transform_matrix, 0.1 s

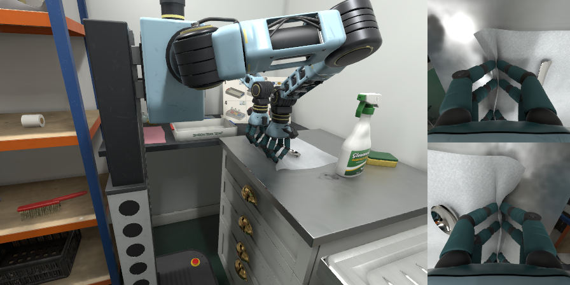R 402 -49 919, 0 0 -100, -100 -4 0, 0, tips 19 -7 131, 19 9 132, -19 12 131, -19 -3 131. L 403 92 919, 0 0 -100, 100 5 0, 0, tips 18 4 131, 19 -12 131, -19 -9 130, -19 7 130. Base. Camera -34 -646 1254, 29 88 -38, 95 -30 3
right matrix: 0.038 -0.999 -0.004 0.402 -0.999 -0.038 0.001 -0.049 -0.001 0.004 -1.000 0.919; gripper: 0.000; thumb: 0.019 -0.007 0.131; index: 0.019 0.009 0.132; middle: -0.019 0.012 0.131; ring: -0.019 -0.003 0.131
left matrix: -0.046 0.999 -0.004 0.403 0.999 0.046 -0.001 0.092 -0.001 -0.005 -1.000 0.919; gripper: 0.000; thumb: 0.018 0.004 0.131; index: 0.019 -0.012 0.131; middle: -0.019 -0.009 0.130; ring: -0.019 0.007 0.130
base: 0.000 0.000 0.000

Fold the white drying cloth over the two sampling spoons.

right matrix: 0.038 -0.999 -0.003 0.376 -0.999 -0.038 0.001 -0.045 -0.001 0.003 -1.000 0.929; thumb: 0.019 0.007 0.124; index: 0.019 -0.013 0.120; middle: -0.019 -0.007 0.121; ring: -0.019 0.015 0.120
left matrix: -0.045 0.999 -0.004 0.377 0.999 0.045 -0.002 0.096 -0.002 -0.004 -1.000 0.930; thumb: 0.019 -0.009 0.124; index: 0.019 0.008 0.121; middle: -0.019 0.007 0.121; ring: -0.019 -0.008 0.121
